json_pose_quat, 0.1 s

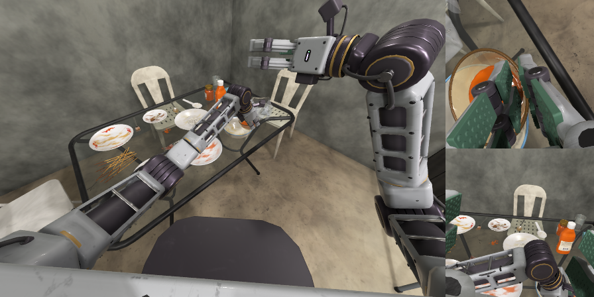R 531 -77 504, 69 70 -18, 67 -72 -21, 112. L 745 -116 138, 36 -39 -85, -86 -50 -14, 10. Camera 107 3 617, 69 4 -72, 6 -100 0
{"right": {"position": [0.531, -0.077, 0.504], "rotation": [0.308, -0.736, -0.218, -0.563], "gripper": 0.112}, "left": {"position": [0.745, -0.116, 0.138], "rotation": [0.077, 0.824, -0.495, 0.265], "gripper": 0.010}}

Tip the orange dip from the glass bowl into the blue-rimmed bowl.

{"right": {"rotation": [0.307, -0.736, -0.218, -0.563]}, "left": {"position": [0.752, -0.115, 0.141], "rotation": [0.135, 0.842, -0.450, 0.266], "gripper": 0.000}}
